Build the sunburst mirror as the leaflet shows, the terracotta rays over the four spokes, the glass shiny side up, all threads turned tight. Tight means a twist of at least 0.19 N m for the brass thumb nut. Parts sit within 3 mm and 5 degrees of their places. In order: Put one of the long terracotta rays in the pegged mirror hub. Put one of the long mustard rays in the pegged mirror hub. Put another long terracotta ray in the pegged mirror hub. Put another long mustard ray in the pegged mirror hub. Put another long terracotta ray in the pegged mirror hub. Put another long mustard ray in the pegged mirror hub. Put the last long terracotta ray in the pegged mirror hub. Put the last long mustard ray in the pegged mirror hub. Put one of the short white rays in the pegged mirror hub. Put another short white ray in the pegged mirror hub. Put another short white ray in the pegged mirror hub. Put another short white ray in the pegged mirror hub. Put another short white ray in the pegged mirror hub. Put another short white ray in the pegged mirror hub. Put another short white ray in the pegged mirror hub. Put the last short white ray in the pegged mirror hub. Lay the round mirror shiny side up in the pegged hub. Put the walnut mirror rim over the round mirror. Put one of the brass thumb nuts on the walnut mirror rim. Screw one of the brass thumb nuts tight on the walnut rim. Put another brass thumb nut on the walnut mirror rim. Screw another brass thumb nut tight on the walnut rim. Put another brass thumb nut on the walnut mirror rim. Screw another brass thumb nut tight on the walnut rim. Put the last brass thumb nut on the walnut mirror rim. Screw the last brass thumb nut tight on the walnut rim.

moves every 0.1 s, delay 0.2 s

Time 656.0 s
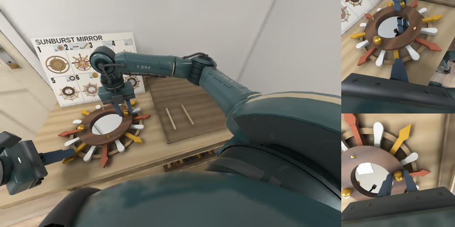C546 R457590336501600500588500547032e531547346 L423592296532570564567532432000e379530194 E463546

R500501500500443500500
R500500500499442500500
R499500500499442500500
R499500500500442500500
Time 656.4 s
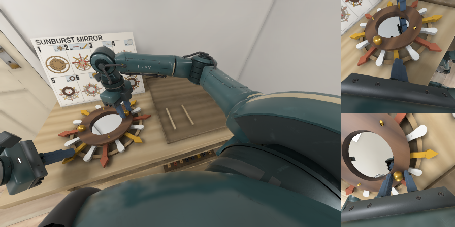C546 R458590336501600500521500598032e531546346 L423592295532570564567532432000e379530194 E463546

R500500500500442500500
R500500500500442500500
R500500500500442500500
R500500500499442500500
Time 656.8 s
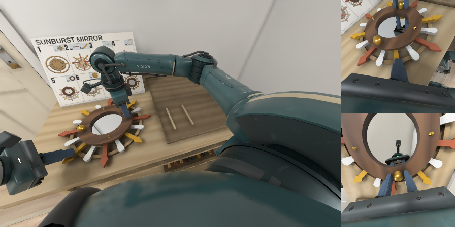C546 R458590336501600500438500579032e531545346 L423592296532570564567532432000e379530194 E463546

R500500500499443500500
R500500501500443500500
R500500501500442500500
R500501500500442500500
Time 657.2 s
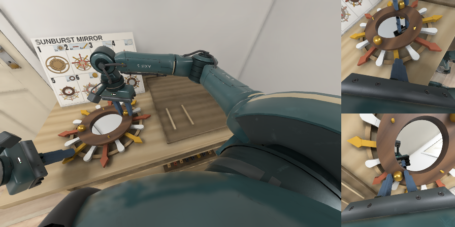C546 R458590336500600499400500503032e531545346 L423592295532570564567532432000e379530194 E463546

R499501500500442500500
R499500500500442500500
R500500500499444500486
R500500500499455500500
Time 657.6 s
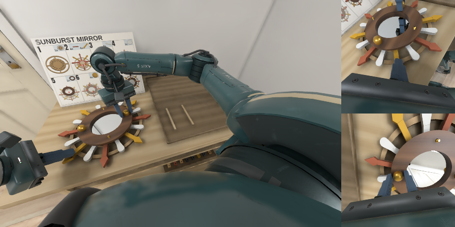C546 R457590336501600500434500425032e531545346 L423592295532570564567532432000e379530194 E463546

R500500500500470500500
R500500500500494500500
R500500500500519500500
R500500500500540500491
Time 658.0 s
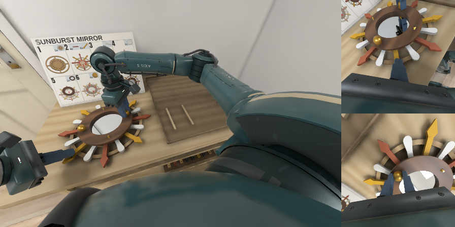C546 R458590336501600499485500401024e531544346 L423592295532570564567532432000e379530194 E463546

R500500500500552500500
R499500500500556500500
R499500500500558500500
R499500500500558500500e499498500
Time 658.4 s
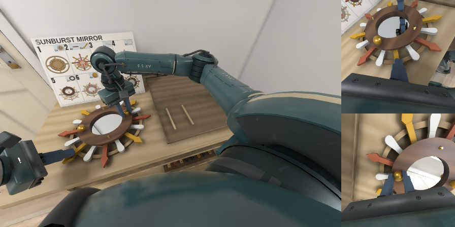C546 R458590336500600499430500429024e531545346 L423592295532570564567532432000e379530194 E463546

R499500500500558499500
R499500500500558499500
R499500500501558500500
R499500500501557500500
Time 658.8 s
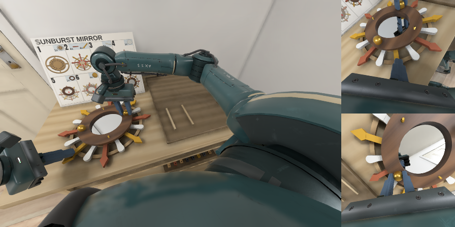C546 R458590336500600499400500509024e531544346 L423592295531570564567532432000e379530194 E463546

R499500500500557500500
R499500500500558500500
R499500500500558500500
R499500500500558500500
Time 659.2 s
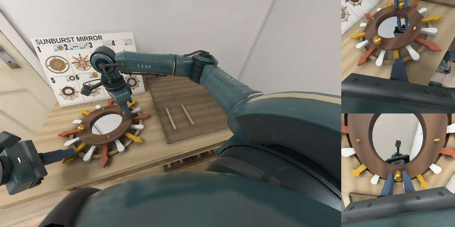C546 R458590336500600500442500582024e531545346 L423592295531570564567532432000e379530194 E463546

R499500500500558500500
R499501500500558500500
R499501500500558500500
R499501501500558500500
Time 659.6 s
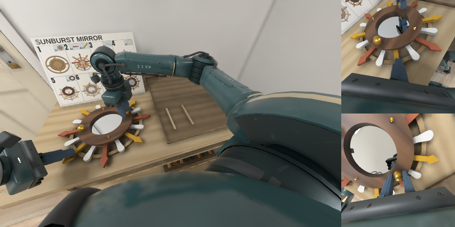C546 R458590336500600500526500596024e531546346 L423592295532570564567532432000e379530194 E463546

R499501501500557499500
R499501501500558499500
R499501501501558500500
R499501501501558500500
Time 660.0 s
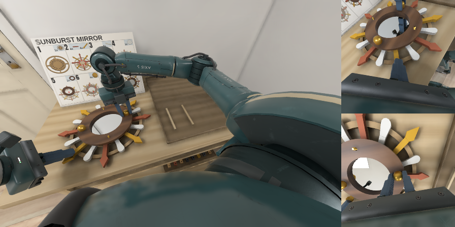C546 R458590336501600499591500542024e531547346 L423592296531570564567532432000e379530194 E463546

R499501501500558499500
R499501501500558499500
R500501501500556500500
R500501501500546500500
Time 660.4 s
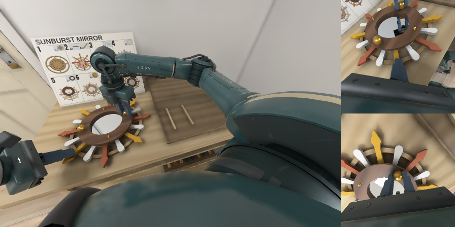C546 R458590336501600499590499457024e531548346 L423592296531570564567532432000e379530194 E463546

R500501501500533499500
R500501500500518499500
hold
hold
